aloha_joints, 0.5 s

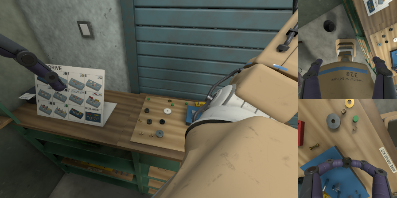R joints 18 138 -106 129 -7 7 3, -35 -561 66, -1 0 -100, 27 96 0, 15, tips 0 -17 129, 0 14 130. L joints 166 -19 -131 63 -2 93 -40, 280 -46 437, 0 0 -100, 0 -100 0, 126, tips 0 75 146, 0 -74 147. Torso joints 514. Base. Head -54 40. Camera 66 -73 543, 45 -62 -65, -81 -58 0
[2.893, -0.327, -2.281, 1.102, -0.027, 1.620, -0.692, 1.00, 0.000, 0.075, 0.146, 0.000, -0.074, 0.147, 0.318, 2.412, -1.850, 2.248, -0.114, 0.117, 0.047, 0.12, 0.000, -0.017, 0.129, 0.000, 0.014, 0.130, 0.514, 0.000, 0.000, 0.000, -0.948, 0.700]

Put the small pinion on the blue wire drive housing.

[2.894, -0.324, -2.279, 1.105, -0.027, 1.620, -0.692, 1.00, 0.000, 0.075, 0.146, 0.000, -0.074, 0.147, 0.208, 2.346, -1.426, 2.001, -0.307, 0.354, 0.689, 0.00, 0.000, -0.011, 0.126, 0.000, 0.004, 0.125, 0.514, 0.000, 0.000, 0.000, -0.947, 0.700]
